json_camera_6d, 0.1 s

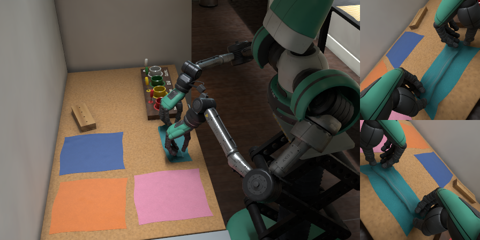R -26 9 1637, 7 81 58, -88 33 -35, 10, tips 15 34 124, 21 59 125, 4 59 125, -12 60 122, -28 62 110. L -1 103 1497, 9 84 54, 98 3 -22, 11, tips 15 -34 124, 21 -59 125, 4 -60 125, -13 -60 122, -27 -62 109. Base. Camera 1763, -1 -83 -56
{"right": {"position": [-0.026, 0.009, 1.637], "rotation": [0.478, 0.486, -0.731, -0.876, 0.330, -0.353], "gripper": 0.010, "thumb": [0.015, 0.034, 0.124], "index": [0.021, 0.059, 0.125], "middle": [0.004, 0.059, 0.125], "ring": [-0.012, 0.060, 0.122], "little": [-0.028, 0.062, 0.110]}, "left": {"position": [-0.001, 0.103, 1.497], "rotation": [0.202, -0.545, 0.814, 0.975, 0.034, -0.219], "gripper": 0.011, "thumb": [0.015, -0.034, 0.124], "index": [0.021, -0.059, 0.125], "middle": [0.004, -0.060, 0.125], "ring": [-0.013, -0.060, 0.122], "little": [-0.027, -0.062, 0.109]}, "base": [0.000, 0.000, 0.000]}

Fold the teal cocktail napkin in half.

{"right": {"position": [-0.011, 0.010, 1.638], "rotation": [0.478, 0.484, -0.733, -0.878, 0.254, -0.406], "gripper": 0.010, "thumb": [0.015, 0.034, 0.125], "index": [0.021, 0.059, 0.126], "middle": [0.004, 0.059, 0.126], "ring": [-0.012, 0.060, 0.122], "little": [-0.028, 0.062, 0.110]}, "left": {"position": [0.013, 0.100, 1.503], "rotation": [0.201, -0.546, 0.813, 0.980, 0.121, -0.161], "gripper": 0.011, "thumb": [0.015, -0.034, 0.124], "index": [0.021, -0.059, 0.125], "middle": [0.004, -0.060, 0.125], "ring": [-0.013, -0.060, 0.122], "little": [-0.027, -0.062, 0.109]}, "base": [0.000, 0.000, 0.000]}
